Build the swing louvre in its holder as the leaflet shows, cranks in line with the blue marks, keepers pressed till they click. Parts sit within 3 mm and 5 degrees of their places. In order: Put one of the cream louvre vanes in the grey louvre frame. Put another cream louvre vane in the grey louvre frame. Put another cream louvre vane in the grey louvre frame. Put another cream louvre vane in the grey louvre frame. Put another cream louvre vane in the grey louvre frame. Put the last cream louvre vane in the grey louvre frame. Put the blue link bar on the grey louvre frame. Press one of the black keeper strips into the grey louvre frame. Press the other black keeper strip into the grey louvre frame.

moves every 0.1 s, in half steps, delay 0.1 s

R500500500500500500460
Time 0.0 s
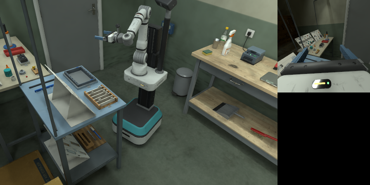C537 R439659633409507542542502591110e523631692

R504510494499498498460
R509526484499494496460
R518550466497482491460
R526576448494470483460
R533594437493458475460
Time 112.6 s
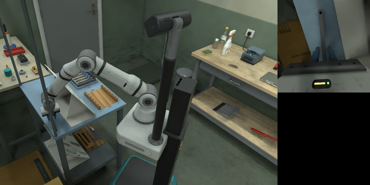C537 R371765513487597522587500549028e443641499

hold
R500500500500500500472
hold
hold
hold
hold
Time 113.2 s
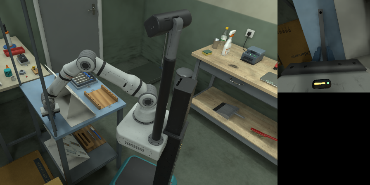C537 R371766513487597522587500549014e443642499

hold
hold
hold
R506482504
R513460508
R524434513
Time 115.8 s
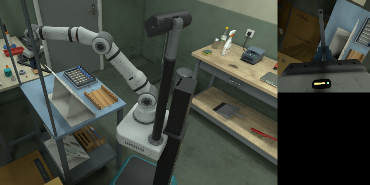C537 R357672526476597510537500593013e463619508

hold
R498498490 B499499497
B491499497
B478499497
B467499497
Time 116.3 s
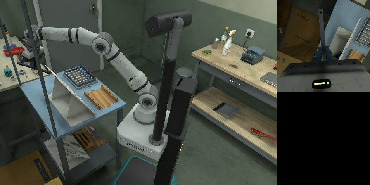C537 R358672523477597509537500593013e464619506

B462500495
B463500494
B471500494
B485500494
hold
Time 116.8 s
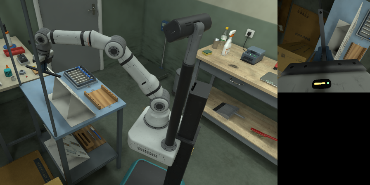C537 R375671514476597510537500593013e480619498

hold
hold
hold
hold
R498502501
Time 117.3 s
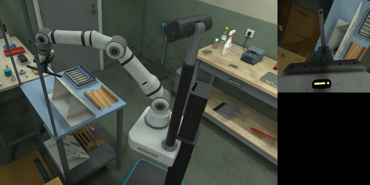C537 R375671515476597510537500593013e481619498

hold
hold
B500500500
B500500494
B500500483
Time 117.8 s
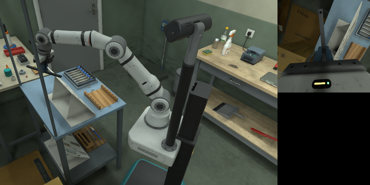C537 R375672515476597510537500593013e481619498

B500500467
R501500504 B500499450
B499499433
R499500504 B499498418
R501500502 B499496407
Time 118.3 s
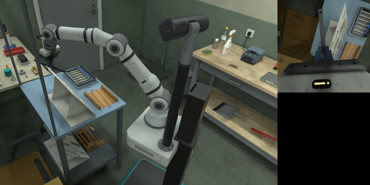C537 R379672536477597512548500588013e482619505

R501500504 B499495401
R503500501 B499493398
B500490399
R501500504 B500488406
B498487414
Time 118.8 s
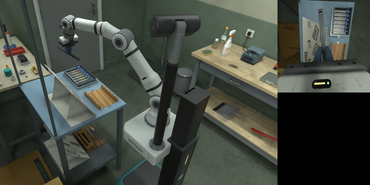C537 R397672579481597518569500573013e488619522

B498484428
R501498496 B499481448
R499500496 B499479465
hold
R499498496
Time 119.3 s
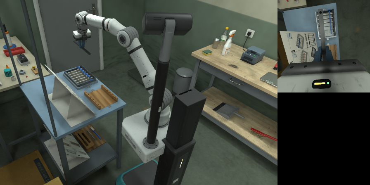C537 R412672601484597520579500561013e494619533

R499498498
hold
hold
hold
hold
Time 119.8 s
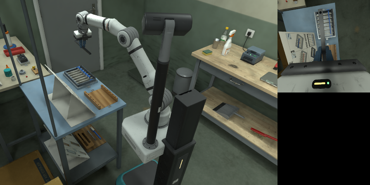C537 R413672602484597520580500560013e495619533

hold
R499500498
hold
R502498499 B503500502
B510500506
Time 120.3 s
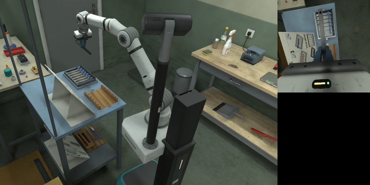C537 R413672602484597520580500560013e495619533

R503498501 B522500513
B531501522
R493508505 B536502532
R498498494 B538503538
B537504537
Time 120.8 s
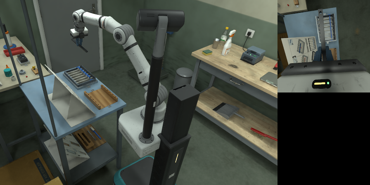C537 R403672609484597520578500562013e488619542

B532505532
B524506525
B512507512
R506496498
hold
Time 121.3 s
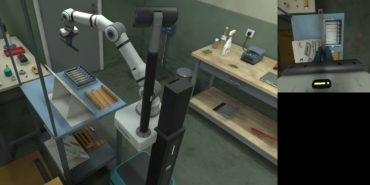C537 R388672608482597519573500568013e477619548

hold
hold
hold
hold
hold
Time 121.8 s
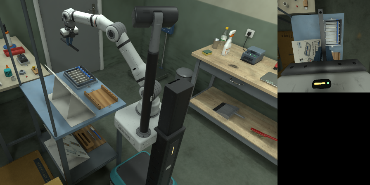C537 R388672609482597519573500568013e477619548

hold
R499518504 B500500500
R496540512
R491570522
R491594529500502500500
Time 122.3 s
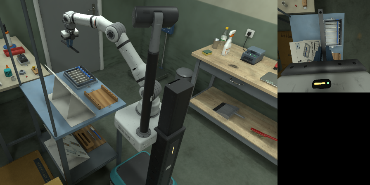C537 R387678611482597519573500568013e476620549

R490608531
R489612534500502500500
R487612534501504502500
R489614534
R488612532502502499500
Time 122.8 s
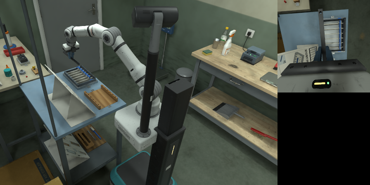C537 R384707619483597519575500566013e470629556

R489612534502502499500
R489612534
R488610532501502502500
R490600525
R493584517500502500500
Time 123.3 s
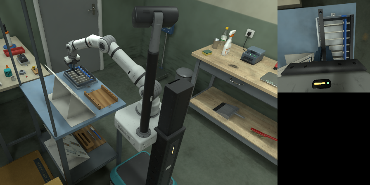C537 R381738628484597520576500565013e461646565

R497560510
R499538504
R500516500
R502504499
hold
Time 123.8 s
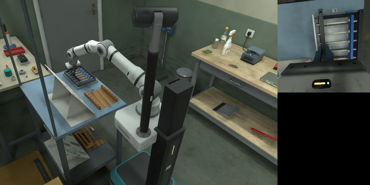C537 R380750630484597520577500564013e458656568

hold
hold
R490502489
R481506482
R481510482
R487512488
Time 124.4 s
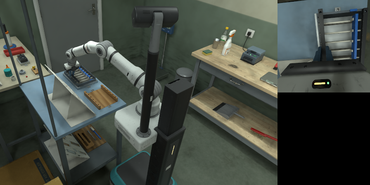C537 R378751628484597520576500564013e457657567

hold
R499502498
hold
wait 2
R500504500
R500508500
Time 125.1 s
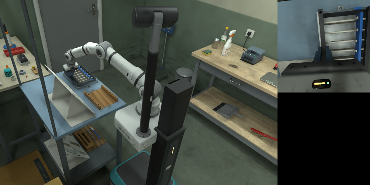C537 R376752627484597520577500564013e456658567

R500510500
R500510500
R500512500
R500514500
R500512500
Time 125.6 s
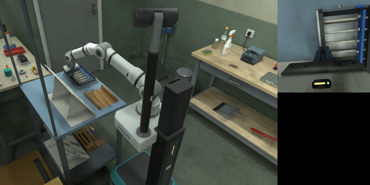C537 R377755627484597520576500564013e455660567

R500518500
R500522500
R500526500
R500532500
R500536500
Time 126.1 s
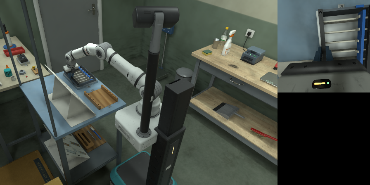C537 R377755627483596520577500564013e455660567

R498538501
R496504501
hold
hold
hold
